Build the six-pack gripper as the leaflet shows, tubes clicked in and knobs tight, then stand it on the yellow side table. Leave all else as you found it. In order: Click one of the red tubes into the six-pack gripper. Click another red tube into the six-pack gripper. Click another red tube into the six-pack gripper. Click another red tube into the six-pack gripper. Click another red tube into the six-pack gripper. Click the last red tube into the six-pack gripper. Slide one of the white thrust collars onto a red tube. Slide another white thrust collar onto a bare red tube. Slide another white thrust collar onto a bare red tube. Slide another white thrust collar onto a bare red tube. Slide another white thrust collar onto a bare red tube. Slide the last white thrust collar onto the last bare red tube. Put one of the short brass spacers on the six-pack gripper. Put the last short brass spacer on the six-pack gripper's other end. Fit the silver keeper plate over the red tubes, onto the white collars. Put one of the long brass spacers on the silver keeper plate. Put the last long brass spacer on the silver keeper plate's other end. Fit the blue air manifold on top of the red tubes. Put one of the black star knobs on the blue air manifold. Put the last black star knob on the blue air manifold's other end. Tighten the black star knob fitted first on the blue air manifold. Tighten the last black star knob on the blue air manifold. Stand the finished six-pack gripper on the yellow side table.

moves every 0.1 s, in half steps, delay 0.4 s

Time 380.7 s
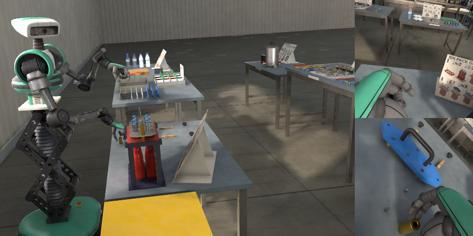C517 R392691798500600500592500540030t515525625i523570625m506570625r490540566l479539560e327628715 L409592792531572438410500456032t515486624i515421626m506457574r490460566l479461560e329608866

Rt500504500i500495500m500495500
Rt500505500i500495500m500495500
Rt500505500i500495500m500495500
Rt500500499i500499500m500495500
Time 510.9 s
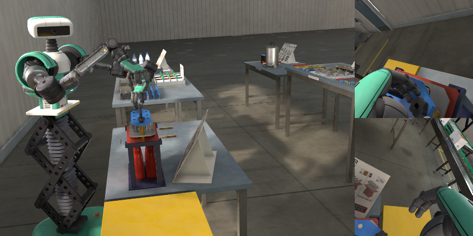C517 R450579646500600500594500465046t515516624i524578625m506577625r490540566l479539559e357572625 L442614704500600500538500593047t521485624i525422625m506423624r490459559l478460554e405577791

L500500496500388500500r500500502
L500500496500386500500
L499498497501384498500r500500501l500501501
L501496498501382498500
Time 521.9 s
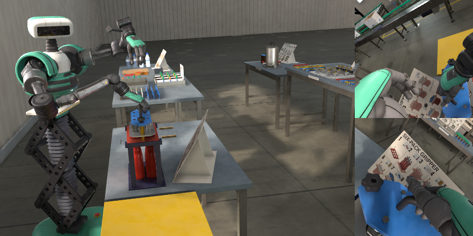C517 R440620680497600509598501522000t565596580i523563593m505565599r488560593l470556583e347589626 L441556705500600500436500577046t515484624i524423625m506422625r490460566l478461559e406547796

Rm500493488r500494488
R500500500m500493488r500501501
R498500499i500499499m499500500r501500500l500498498
Rt498501500i500499498m500500499r500500499
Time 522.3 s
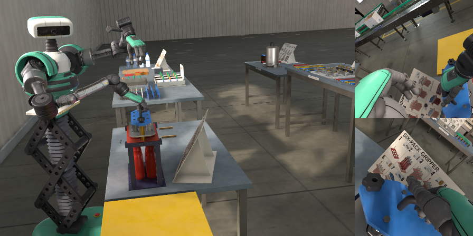C517 R440620680497600509598501522000t565596580i522556583m505556586r488552581l470560586e347590626 L441556705500600500436500577046t515484624i524423625m506422625r490460566l478461559e406547796

R500500500t497501499i500498497m500500499r500500499l500497498
Rt497502499i500498497m501500498r500499498l500497498
Rt496502499i500498496m500500497r500499498l500497497
Rt495502499i500498496m500500497r500499497l500497497
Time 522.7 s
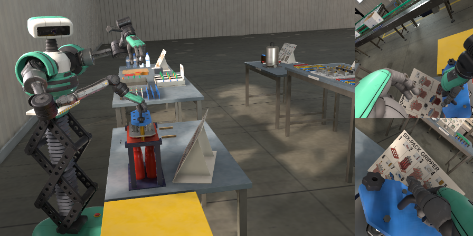C517 R440620680497600509598501522000t564596580i522557586m504551578r488549576l470558585e347590626 L441556705500600500436500577046t515484624i524423625m506422625r490460566l478461559e406547796

Ri500498497r500499497
Rt496501499i500498497m500500496r500499497
Rt497501500i500499497m500500497l500499499
Rt496501500i500499498r500500498
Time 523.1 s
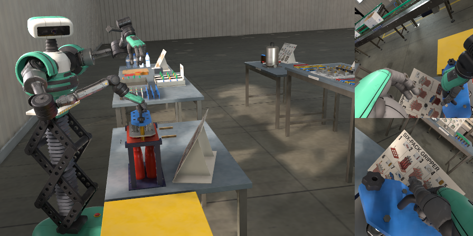C517 R440621680497600509598501522000t560598579i522555582m505550575r488548573l470555582e347590626 L441556705500600500436500577046t515484624i524423625m506422625r490460566l478461559e406547796

Ri500499498m500500498
Rm500500499l501499498
Ri500499498r500500499
Ri500499498m500500499l500498498
Ri500499498l500498498
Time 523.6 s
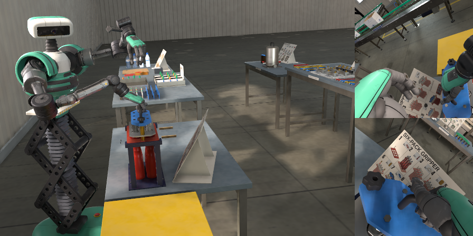C517 R440621680497600509598501522000t554600578i522553578m505549571r488547570l470553580e347590626 L441556705500600500436500577046t515484624i524423625m506422625r490460566l478461559e406547796

Rt500501500i500499497m500500498r500500498l500498498
R500492500l500499498 L500494500e501502492
R500478500i500499497m500500497r500500497e498488504 L498480499e500506485
R500460500i500499497m500500497r500500497l500499499e498478510 L498462499e499498478
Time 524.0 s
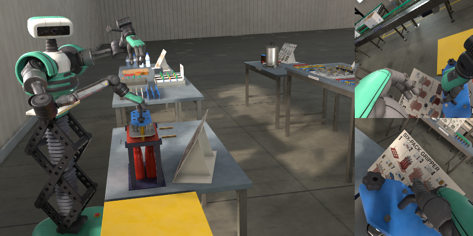C517 R440621680497600509598501522000t554600578i522551576m505549570r488547570l471551578e347590626 L441556705500600500436500577046t515484624i524423625m506422625r490460566l478461559e406547796

R502440501501500498500t500499500i500499497m500500497e498466514 L498444499e496484474
R504420502i500499497m500500497r500500497l500499497e502460514 L497442503e496478474
R503400503e506456511 L491440505e495474476
R488498503497500501500i500500496m500501496l500499497 L486498507e500496504
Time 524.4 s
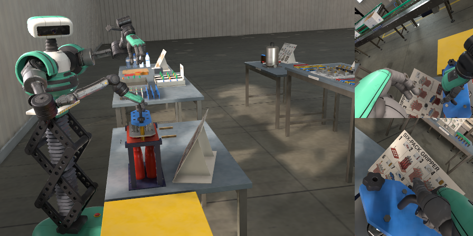C517 R440619680496600509598502522000t554601578i522550574m505549568r488547568l471551577e347589626 L441553704500600500436500577046t515484624i524423625m506422625r490460566l478460559e407548795

Ri500501495r500501497 L487486505e499480513
R492486503497500497500m500500497r500500497
Ri500499497m500500497
Ri500499497l500499499
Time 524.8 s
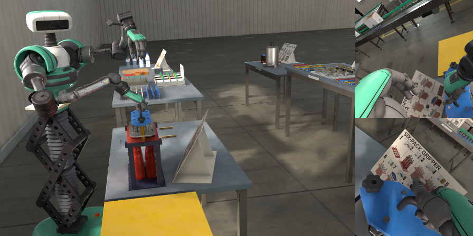C517 R440619680493599512598505522000t554600578i522549573m505549566r488547566l471549576e346587628 L442548704499600500436500577046t515484624i524423625m506422625r490460566l478460559e406547790

Rm500500497r500500497 L492494503
R492470503i500500497l500499498e499494502 L491484505e500502491
R494452504m500501497e499484508 L491466505e497498481
R494430504e498470510 L490450502e495484476
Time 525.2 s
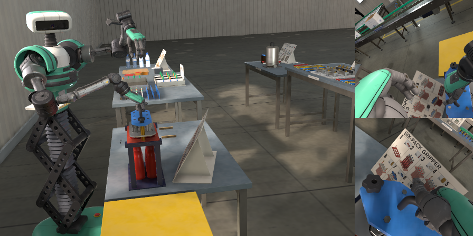C517 R440619680492599511598505521000t554600578i522549571m505549564r488547565l471549576e346587628 L442548704500600500436500576046t515484624i524423625m506422625r490460566l478460559e406545791

R496408505l500499498e500460511 L488440501e493474475
R496402505m500501495r499501496e500458509 L487444505e494472478
R496412505i501502494e501458507 L487452505e495476481
R498434504e499466508 L490470507e495488487
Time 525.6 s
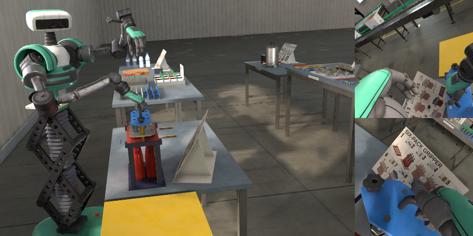C517 R439618680490599512597507521000t554600578i522549572m505549564r488547564l471548575e346587629 L442544704499600500436500576046t515484624i524423625m506422625r490460566l478460559e406545789

Rm500502495r500502496l500499498e499484506 Le497502488
L494496504
Rl500499498
Ri500500497
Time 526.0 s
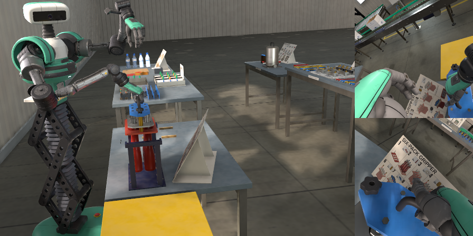C517 R439607680491599512597507522000t554600578i523548572m505548564r487547564l471547574e345579632 L442533704500600500436500576046t515484624i524423625m506422625r490460566l478460559e405539784

hold
hold
Rr500500497
hold
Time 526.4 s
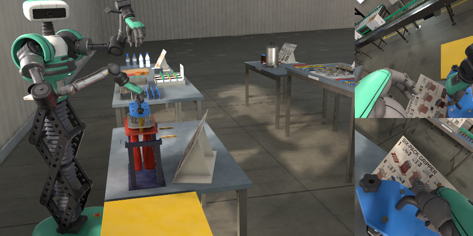C517 R439608680491599512597507522000t554600578i523549570m505549562r488547563l471546574e345579633 L442534704499600500435500576046t515484624i524423625m506422625r490460566l478460559e404540783

hold
Ri500500497l500499498
Rm500501497
R497462501
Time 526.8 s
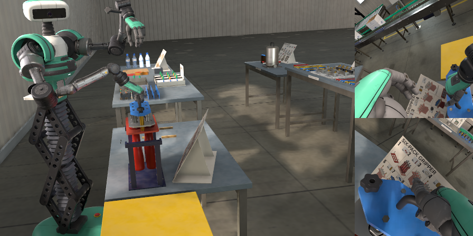C517 R439607680491599512597506522000t554600578i523549570m505549562r488547562l471546573e345579633 L442533704499600500436500576046t515484624i524423625m506422625r490460566l478460559e404540783

Ri500500497
hold
hold
hold
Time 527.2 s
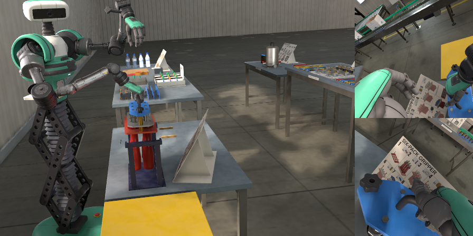C517 R439607680491599512597506522000t554600578i523549570m505549562r488547562l471545572e345579633 L442533704500600500436500576046t515484624i524423625m506422625r490460566l478460559e404540783

hold
hold
hold
hold
